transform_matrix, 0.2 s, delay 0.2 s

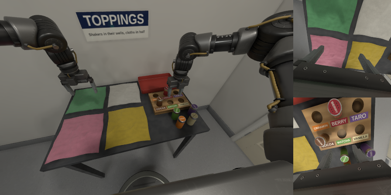R 540 -251 147, 0 0 -100, 7 -100 0, 62. L 574 267 205, 0 0 -100, 0 -100 0, 110. Base. Head -9 46. Camera 130 -12 569, 69 -10 -72, -15 -99 0
right matrix: 0.997 0.074 0.003 0.540 0.074 -0.997 -0.005 -0.251 0.002 0.005 -1.000 0.147; gripper: 0.062
left matrix: 1.000 0.000 -0.001 0.574 0.000 -1.000 0.000 0.267 -0.001 0.000 -1.000 0.205; gripper: 0.110
base: 0.000 0.000 0.000
head: -0.151 0.800

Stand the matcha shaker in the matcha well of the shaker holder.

right matrix: 0.997 0.073 -0.005 0.471 0.073 -0.997 -0.003 -0.252 -0.005 0.003 -1.000 0.125
left matrix: 1.000 0.000 0.000 0.574 0.000 -1.000 0.000 0.267 0.000 0.000 -1.000 0.205
